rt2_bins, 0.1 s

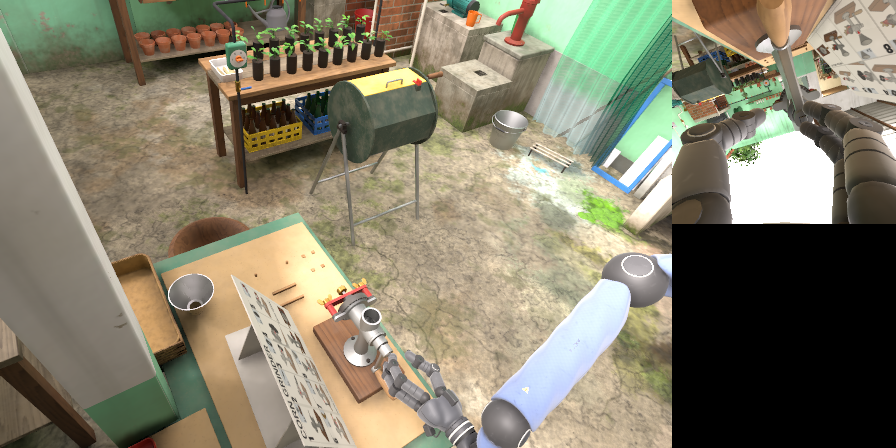R 1038 -166 1024, 64 -76 -10, 73 57 37, 47, tips 0 -36 176, 15 34 178, -15 33 178. Base. Camera 1228 322 1964, 2 -70 -72, -99 -12 9

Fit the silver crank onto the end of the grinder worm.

0 120 135 129 132 126 128 128 128 121 128 128 135 128 128 135 128 128 128 128
